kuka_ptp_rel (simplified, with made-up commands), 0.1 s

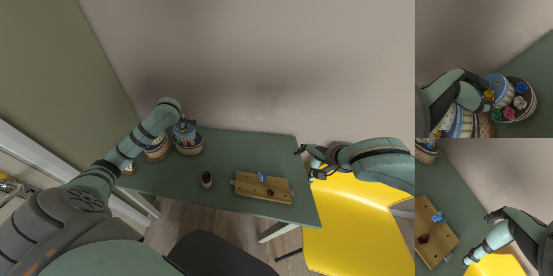R joints 74 62 -67 123 75 -77 80, 471 -114 174, 1 0 -100, 90 43 1, 81, tips 13 -11 103, 18 88 105, 3 89 106. L joints 23 49 -4 120 70 -125 98, 475 363 143, 1 0 -100, -87 -49 0, 25, tips 12 -21 105, 20 -59 105, 5 -58 105. Torso joints 255. Base. Head 27 42. Camera 126 39 580, 59 34 -74, 45 -89 -5

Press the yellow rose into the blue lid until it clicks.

L: GRIP(31.4)
